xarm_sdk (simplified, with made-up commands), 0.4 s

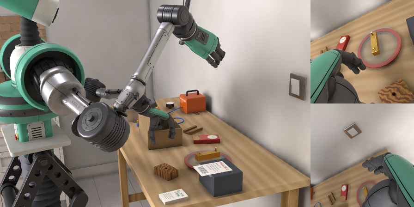R 439 -350 495, 36 82 -45, 77 -53 -35, 96, tips 15 -12 123, 21 106 124, 4 106 125, -13 107 122, -28 104 102. L 404 -151 141, 4 -6 -100, -99 -15 -3, 66, tips 15 -7 124, 24 -87 126, 6 -87 125, -10 -40 67, -21 -39 60. Base. Camera -198 -1259 659, 44 85 -29, 88 -47 -4
right.set_servo_cartesian([439.2, -349.8, 495.0, -142.4, -55.3, 23.2])
right.set_gripper_position(850)
right.move_thumb(14.9, -12.0, 123.1)
right.move_index(21.1, 105.6, 124.2)
right.move_middle(3.9, 106.3, 125.3)
right.move_ring(-12.6, 106.7, 121.6)
right.move_little(-28.1, 104.4, 102.2)
left.set_servo_cartesian([403.8, -151.1, 141.4, -178.5, -4.0, -81.3])
left.set_gripper_position(581)
left.move_thumb(15.1, -6.6, 124.4)
left.move_index(23.8, -86.9, 125.6)
left.move_middle(6.1, -87.4, 125.3)
left.move_ring(-9.9, -40.4, 66.6)
left.move_little(-21.4, -38.9, 60.0)
base.move(0.0, 0.0, 0.0)

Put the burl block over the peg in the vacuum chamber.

right.set_servo_cartesian([439.2, -349.6, 495.4, -142.3, -55.3, 23.2])
left.set_servo_cartesian([401.8, -173.0, 86.6, -178.6, 0.3, -80.9])
left.set_gripper_position(584)
left.move_thumb(15.2, -6.3, 124.4)
left.move_index(23.8, -87.1, 125.6)
left.move_middle(6.1, -87.9, 125.3)
left.move_ring(-9.9, -40.4, 66.7)
left.move_little(-20.7, -38.8, 59.4)
base.move(0.0, 0.1, 0.0)
